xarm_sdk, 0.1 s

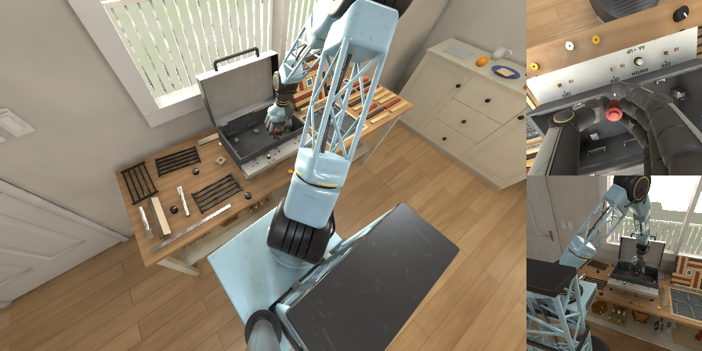R 530 -333 214, 1 6 -100, 38 92 6, 13, tips 0 -18 175, 30 4 175, 0 17 178, -30 17 178. Base. Camera -5 162 954, 42 -32 -85, -60 -80 0
arm.set_servo_cartesian([529.9, -332.7, 214.5, 176.5, -0.9, 157.5])
arm.set_gripper_position(71)
arm.move_thumb(0.0, -18.4, 175.5)
arm.move_index(30.3, 4.3, 175.4)
arm.move_middle(0.0, 17.5, 177.7)
arm.move_ring(-30.3, 16.9, 177.7)
base.move(0.0, 0.0, 0.0)

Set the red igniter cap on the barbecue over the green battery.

arm.set_servo_cartesian([518.4, -312.8, 213.3, 175.9, -1.1, 173.5])
arm.set_gripper_position(0)
arm.move_thumb(0.0, -10.6, 172.9)
arm.move_index(30.3, 4.4, 175.4)
arm.move_middle(0.0, 10.2, 175.2)
arm.move_ring(-30.3, 9.6, 175.1)
